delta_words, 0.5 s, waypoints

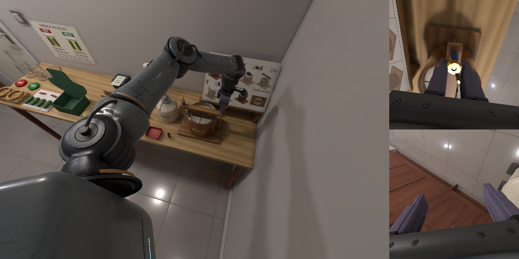R -144 953 -278, -64 77 -7, 76 64 11, 94. L 166 701 602, 0 100 0, -34 0 -94, 25. Base. Head 75 57. Camera 1743, 0 84 54, 100 0 0

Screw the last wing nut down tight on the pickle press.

R right 0 L right 1 ccw 33 open 35 B500500500 E499500
